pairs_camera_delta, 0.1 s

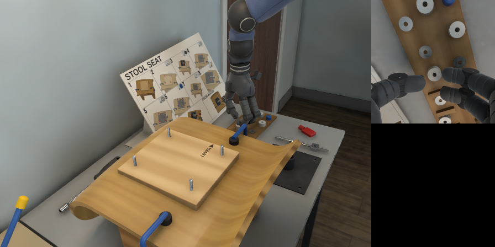R 180 -13 1081, 7 84 54, 47 45 -76, 21, tips 0 -22 159, 15 21 160, -15 21 160. Base. Camera 625, -7 -84 -54

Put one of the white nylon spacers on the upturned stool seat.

position x=+2 y=+16 z=+8 rotation rx=+0.1 ry=-0.4 rz=-0.5 grip=-1 thumb thumb_x=+0 thumb_y=+0 thumb_z=+0 index index_x=+0 index_y=+0 index_z=+0 middle middle_x=+0 middle_y=+0 middle_z=+0 | base forward=+0 left=+0 turn_left=+0.0
